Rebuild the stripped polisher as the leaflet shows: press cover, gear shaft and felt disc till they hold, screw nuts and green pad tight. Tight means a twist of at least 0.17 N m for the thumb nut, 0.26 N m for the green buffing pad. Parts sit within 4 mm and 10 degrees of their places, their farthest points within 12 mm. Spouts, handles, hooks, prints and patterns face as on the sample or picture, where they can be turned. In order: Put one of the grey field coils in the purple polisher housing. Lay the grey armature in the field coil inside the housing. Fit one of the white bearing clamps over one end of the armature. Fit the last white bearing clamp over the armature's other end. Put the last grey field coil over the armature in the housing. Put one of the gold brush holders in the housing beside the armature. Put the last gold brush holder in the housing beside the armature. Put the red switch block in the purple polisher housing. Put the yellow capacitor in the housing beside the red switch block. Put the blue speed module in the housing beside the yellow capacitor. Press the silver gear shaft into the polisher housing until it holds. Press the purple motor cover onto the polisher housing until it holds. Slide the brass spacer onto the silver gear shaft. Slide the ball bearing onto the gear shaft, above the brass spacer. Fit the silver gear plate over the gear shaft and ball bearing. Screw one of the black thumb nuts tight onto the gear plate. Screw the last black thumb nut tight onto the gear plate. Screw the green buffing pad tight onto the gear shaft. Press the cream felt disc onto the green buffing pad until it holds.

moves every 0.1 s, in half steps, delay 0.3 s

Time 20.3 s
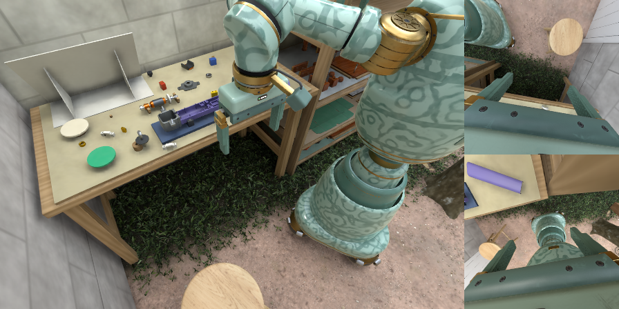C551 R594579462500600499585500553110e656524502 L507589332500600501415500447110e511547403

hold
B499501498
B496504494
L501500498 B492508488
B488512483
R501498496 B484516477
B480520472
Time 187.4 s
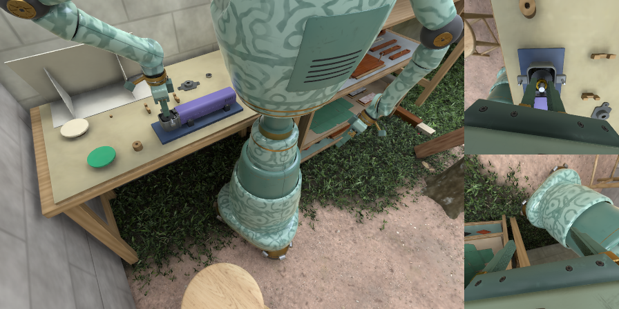C551 R618695426455589495445467424110e645574421 L438640414501600501470499595021e401535375

hold
hold
L498504499500500500510
L498504499500500500508
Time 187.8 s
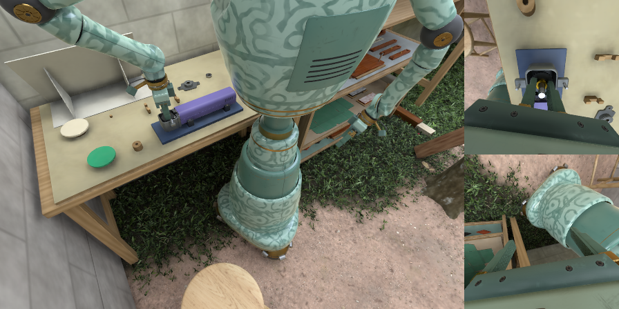C551 R618695426455589495445467424110e645574421 L438643414501600501470499595021e402537377

hold
hold
L500498500
L500488500
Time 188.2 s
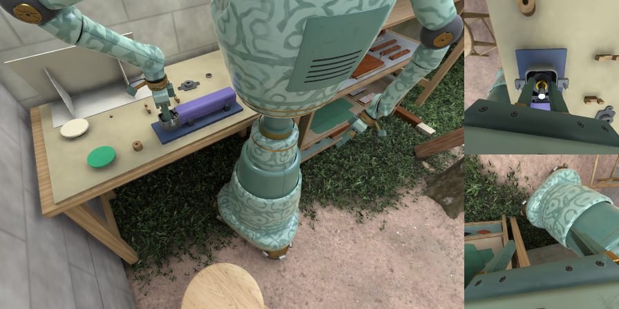C551 R618695426455589495445467424110e645574421 L438643414501600501470499595029e402537377

L500470500
L500452500
L502442504
L505438514
L511448528
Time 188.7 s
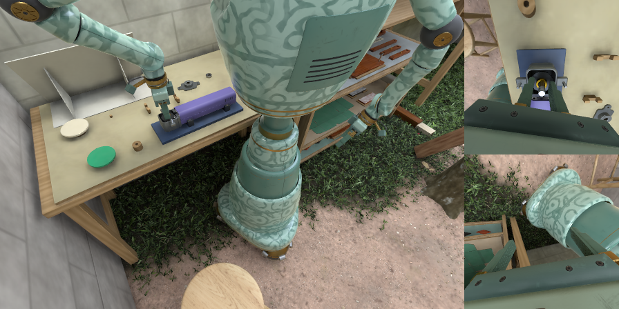C551 R618695426455589495445467424110e645574421 L438640414501600501470499595029e402535375

R500500500 L516468548
L522490567500500500519
L527508583
L530520593
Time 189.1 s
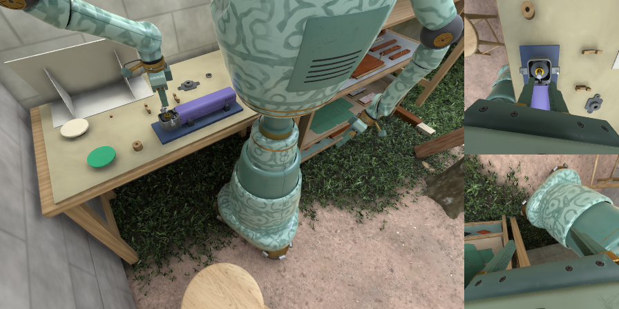C551 R618695426455589495445467423110e645574421 L439629416501600502470499595029e401529372

L533524595e510556596
L533524595
L533524595
L534524594500500500500
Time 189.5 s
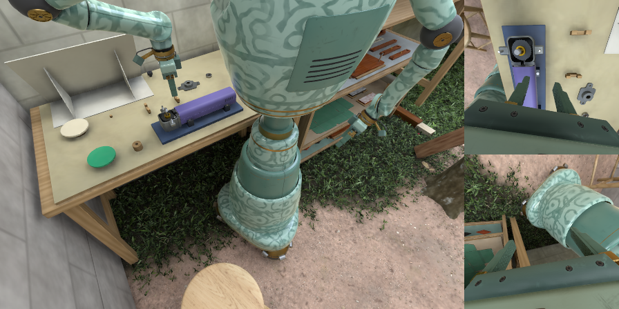C551 R618695426455589495445467424110e645574421 L445628434501600501470499595048e401540386

L531524594
L531524594
L534524594
L534524594
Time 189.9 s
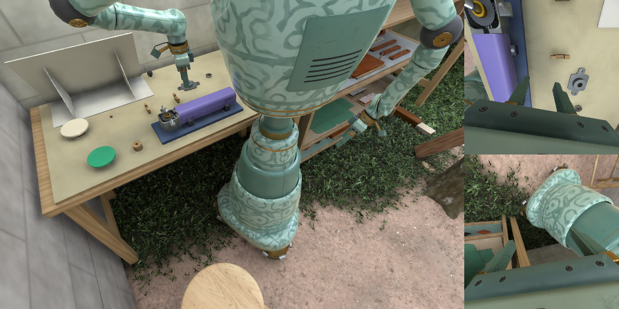C551 R618695426455589495445467424110e645574421 L452634455501600501470500595048e406550407

L531524594
L531524594
L531524594
L529524587
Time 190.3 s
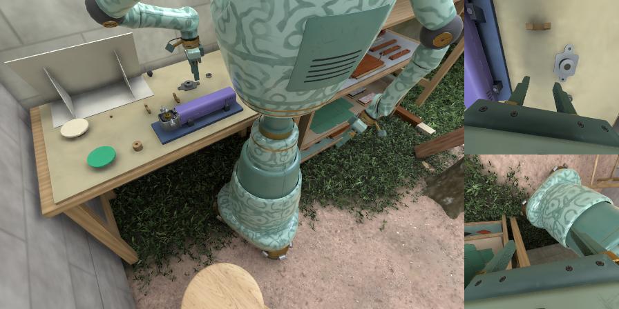C551 R618695426455589495445467424110e645574421 L460640476501600500470500595048e416557425

L523522575
L518516556
L511512536
L504508518
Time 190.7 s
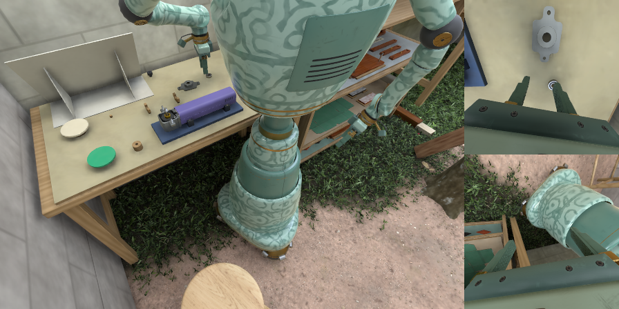C551 R618695426455589495445467424110e645574421 L466645495501600500470500595048e431562440

hold
hold
hold
hold
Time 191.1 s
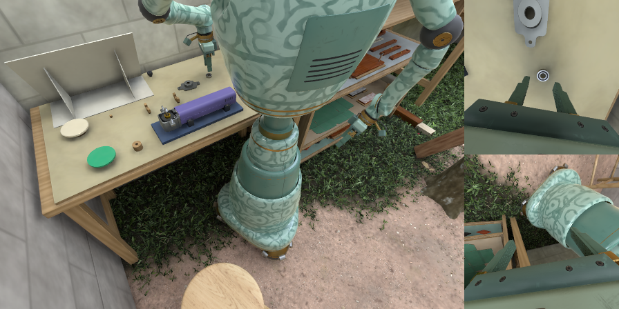C551 R618695426455589495445467424110e645574421 L470648506501600500470500595048e440563446

L500508500
L499518502
L499530502
L500538500
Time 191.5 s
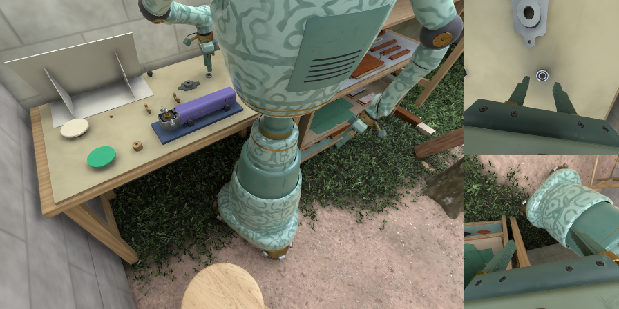C551 R618695426455589495445467424110e645574421 L470648506501600501470500595048e440563446

L498536499
L499528502
L500518500
L500510500
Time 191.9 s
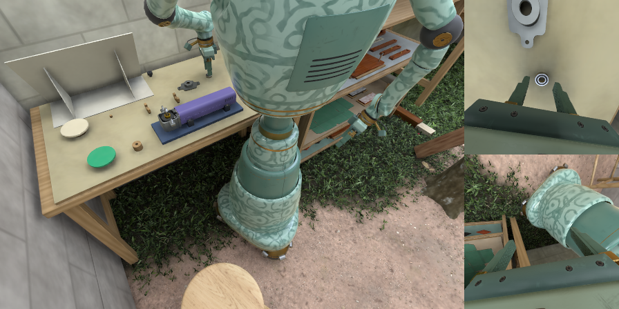C551 R618695426455589495445467424110e645574421 L469655506501600500469500595048e444566446

hold
hold
L500498500500500500471
hold
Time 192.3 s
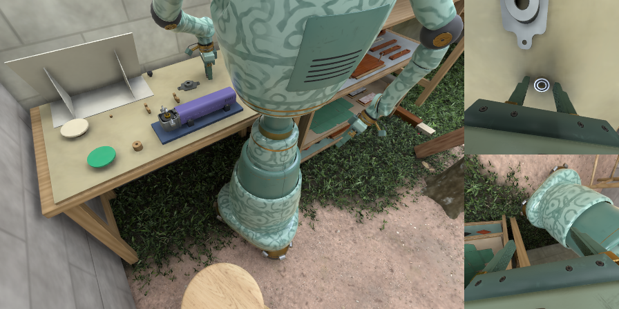C551 R618695426455589495445467424110e645574421 L469659506501600501470500595048e448568446

hold
hold
hold
L501490498
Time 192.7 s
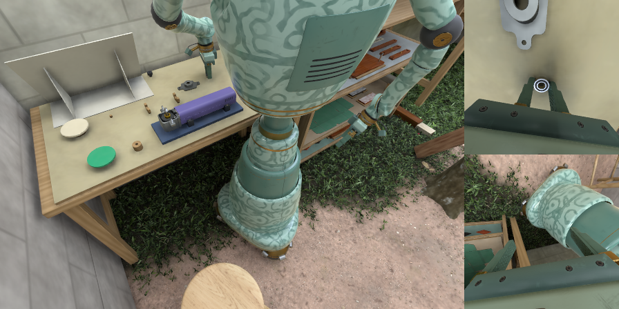C551 R618695426455589495445467424110e645574421 L469659506501600501470500595029e448568446

L500478497
L498464496
L498454489e456476494
L491450473
L484454452
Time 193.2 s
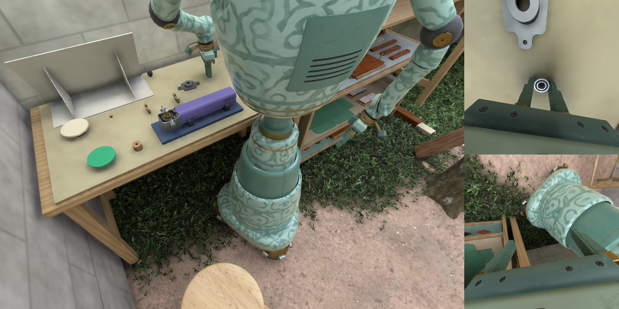C551 R618695426455589495445467424110e645574421 L469657506501600501469499595028e446567446

L477464432
L471474415
L469478406
L468480403
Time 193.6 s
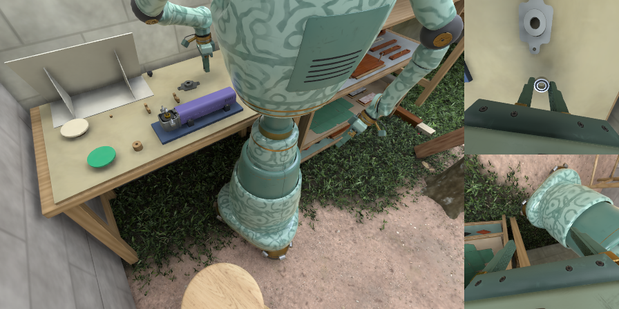C551 R618695426455589495445467424110e645574421 L467647500501600501470499595028e434562442

L467480402
L467480402
L468480400
L468480400
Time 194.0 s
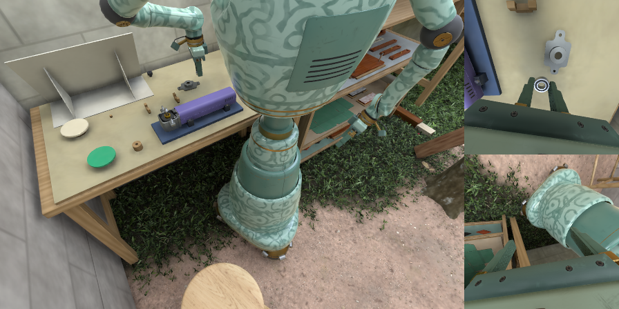C551 R618695426455589495445467424110e645574421 L461641481501600502470499595028e418558428

L467480402
L467480402
L467480402
L467480402
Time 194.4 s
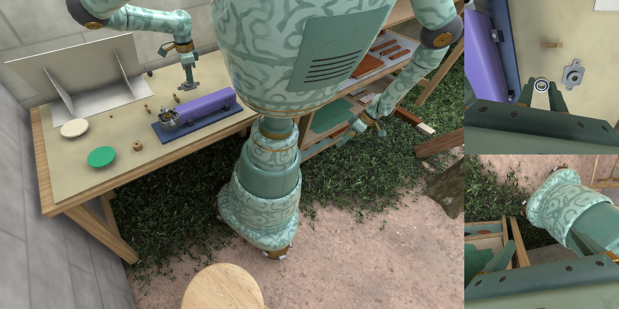C551 R618695426455589495445467424110e645574421 L453636459501600502470499595028e408552410

L468480403
L469482406
L471490413
L474496425
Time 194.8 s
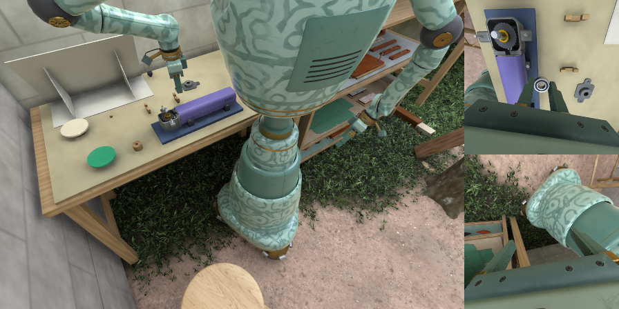C551 R618695426455589495445467424110e645574421 L447633440501600501470499595028e402543390

L481504445
L488510466
L494510485
L499506494
